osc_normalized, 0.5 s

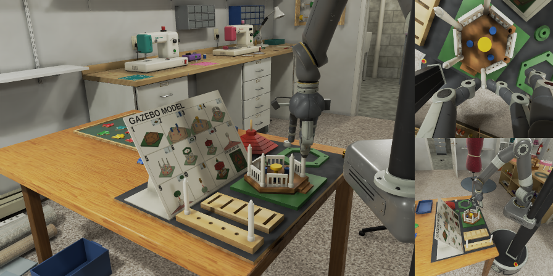R 428 183 136, 2 0 -100, 99 -15 2, 8, tips 0 -17 175, 30 95 176, 0 14 177, -30 97 176. Base. Camera -574 468 527, 94 1 -33, -1 -100 -4

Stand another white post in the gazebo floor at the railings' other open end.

[0.000, 0.001, 0.006, 0.000, 0.000, 0.000, 0.75, 0.000, -0.076, 0.014, 0.000, 0.000, 0.000, 0.000, 0.082, 0.021, 0.000, 0.000, 0.000, 0.000, 0.000, 0.000]
